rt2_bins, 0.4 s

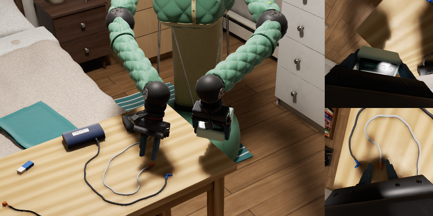R 1119 82 855, 36 -10 -93, -27 -96 0, 35. L 1021 279 900, -23 -1 -97, -12 -99 4, 96. Camera 2390 513 1931, -80 -23 -55, -25 97 -5

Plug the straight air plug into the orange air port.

0 131 127 105 128 128 126 174 128 128 128 128 128 128 55
